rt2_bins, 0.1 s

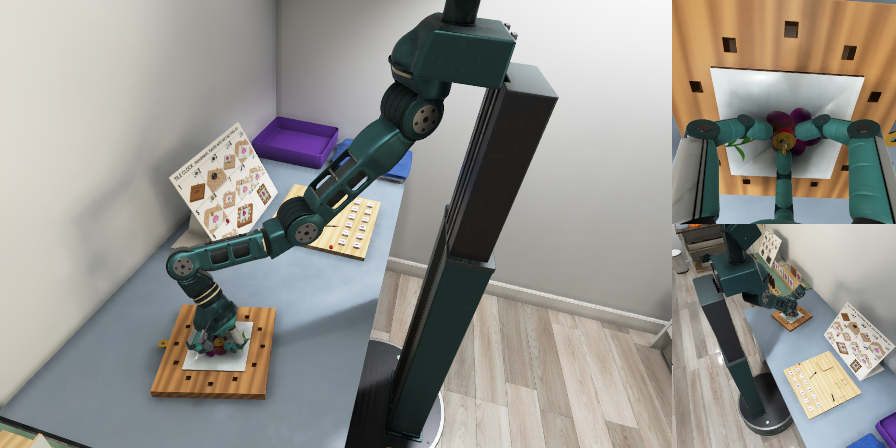R 416 306 25, 0 1 -100, 97 -22 0, 29, tips 0 -23 136, 20 11 136, -20 11 136. Base. Camera 88 841 857, 12 -79 -60, -97 -21 9

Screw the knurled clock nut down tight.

0 128 128 128 128 128 128 222 128 129 128 127 128 128 129 128 128 128 128 128
